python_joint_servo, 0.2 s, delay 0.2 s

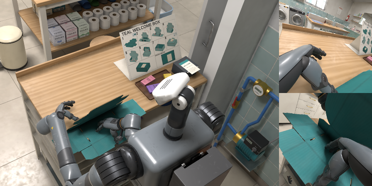R joints 1 20 -52 118 -10 -67 38, 429 11 14, 7 6 -100, 93 36 8, 96, tips 17 -13 122, 29 106 123, 6 107 125, -18 107 121. L joints 16 18 -8 90 67 -58 16, 613 96 62, -12 -82 -56, -99 14 1, 96, tips 16 15 121, 29 -107 123, 6 -107 125, -18 -107 121. Torso joints 745. Base. Camera -357 536 1357, 51 -45 -73, -57 -81 10
right.servo_j([0.013, 0.347, -0.911, 2.061, -0.182, -1.176, 0.669])
right.gripper.move(0.096)
right.move_thumb(0.017, -0.013, 0.122)
right.move_index(0.029, 0.106, 0.123)
right.move_middle(0.006, 0.107, 0.125)
right.move_ring(-0.018, 0.107, 0.121)
left.servo_j([0.285, 0.320, -0.142, 1.566, 1.175, -1.008, 0.280])
left.gripper.move(0.096)
left.move_thumb(0.016, 0.015, 0.121)
left.move_index(0.029, -0.107, 0.123)
left.move_middle(0.006, -0.107, 0.125)
left.move_ring(-0.018, -0.107, 0.121)
torso.move(0.745)
base.move(0.000, 0.000, 0.000)

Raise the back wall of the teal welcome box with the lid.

right.servo_j([0.030, 0.338, -0.899, 2.033, -0.134, -1.201, 0.659])
right.move_thumb(0.016, -0.012, 0.122)
right.move_index(0.029, 0.106, 0.124)
right.move_middle(0.006, 0.109, 0.125)
left.servo_j([0.404, 0.312, -0.138, 1.391, 1.215, -1.003, 0.230])
left.move_thumb(0.016, 0.011, 0.122)
